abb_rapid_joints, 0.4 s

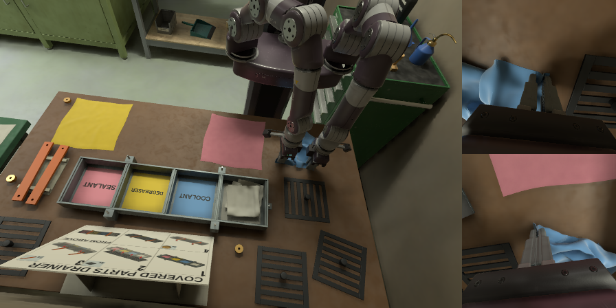R joints -32 42 28 91 0 19 -59, 394 17 31, 0 1 -100, -100 0 0, 2. L joints -8 37 36 96 0 10 -86, 396 140 14, 0 0 -100, 100 -8 0, 13. Torso joints 798. Base. Camera 890 -208 812, -53 2 -85, -9 99 8
T_ROB_R: MoveAbsJ [-31.6,42.5,27.7,90.8,0.3,18.6,-58.7], vmax, fine, tool0;
T_ROB_R: g_MoveTo 2.4;
T_ROB_L: MoveAbsJ [-8.4,37.3,36.5,96.4,-0.2,9.8,-86.3], vmax, fine, tool0;
T_ROB_L: g_MoveTo 13.0;
Set_torso [797.8];
Set_base [0.0,0.0,0.0];

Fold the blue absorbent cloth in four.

T_ROB_R: MoveAbsJ [-31.6,42.5,27.7,90.7,0.4,18.6,-58.7], vmax, fine, tool0;
T_ROB_R: g_MoveTo 1.4;
T_ROB_L: MoveAbsJ [-8.3,37.6,36.5,96.3,-0.1,9.6,-86.5], vmax, fine, tool0;
T_ROB_L: g_MoveTo 8.0;
Set_base [0.0,0.1,0.0];
